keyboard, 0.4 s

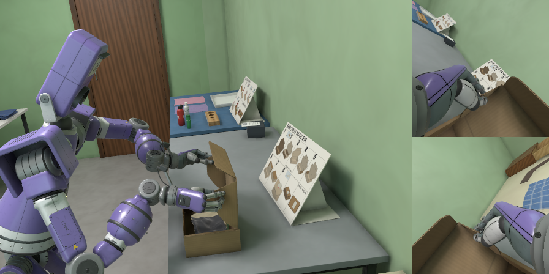R -6 560 1047, 84 24 49, 51 1 -86, 0, tips 18 37 124, 23 52 126, 3 52 125, -12 53 120. L -29 562 1331, 91 25 -34, -35 0 -94, 0, tips 18 -37 123, 23 -52 126, 5 -52 125, -12 -56 120. Base. Camera 779, -3 33 95, 100 9 0

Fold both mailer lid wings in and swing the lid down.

R> a2 f1 w8 k2 e3 j4 thumb -2 -1 1 L> s5 i1 q4 j4 x1 thumb -1 1 0
